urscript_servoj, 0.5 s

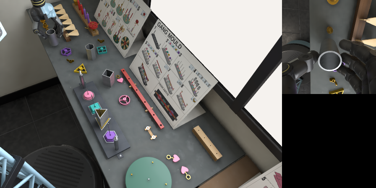R joints -20 73 -8 100 42 8 20, 646 131 96, 3 -2 -100, 72 -70 4, 43, tips 0 -33 176, 30 29 177, 0 33 178, -30 28 178. Torso joints 874. Camera -172 -514 905, 57 9 -82, 23 -97 6
servoj([-0.3457, 1.2707, -0.1324, 1.7441, 0.7308, 0.1434, 0.3533])
rq_move(183)
set_thumb([0.000, -0.033, 0.176])
set_index([0.030, 0.029, 0.177])
set_middle([0.000, 0.033, 0.178])
set_ring([-0.030, 0.028, 0.178])
set_torso([0.874])

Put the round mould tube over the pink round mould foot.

servoj([-0.3639, 1.1607, -0.1584, 1.8316, 0.7199, 0.1741, 0.3611])
rq_move(209)
set_thumb([0.000, -0.028, 0.175])
set_index([0.030, 0.028, 0.177])
set_middle([0.000, 0.028, 0.177])
set_ring([-0.030, 0.028, 0.177])
